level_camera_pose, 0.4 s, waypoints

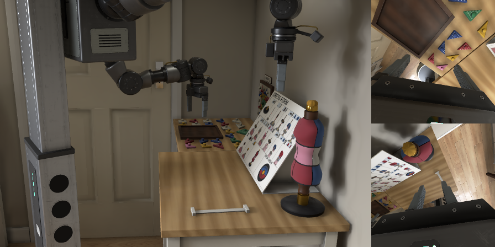R 260 179 1057, 0 100 0, -19 0 -98, 41. L 54 414 1724, 0 100 0, 53 0 -85, 110. Base. Camera 556, 0 26 96, 100 -1 0
R565545514500600500481500402041 L514604681500600500553500415110 B500500500

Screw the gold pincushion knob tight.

done
